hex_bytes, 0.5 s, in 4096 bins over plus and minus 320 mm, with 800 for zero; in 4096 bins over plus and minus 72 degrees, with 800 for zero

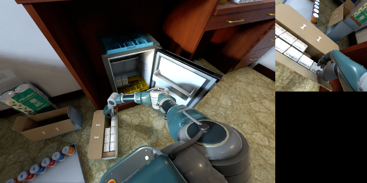R -211 776 348, 25 97 2, -96 25 -11, 10, tips 15 34 124, 24 59 125, 6 59 125, -10 40 66, -22 39 59. Base. Head -32 52. Camera 939, 0 79 61, 100 0 0

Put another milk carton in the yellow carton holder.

7E782686E8457FE814E52800800800800800800800800800800800800800800800800800800800800
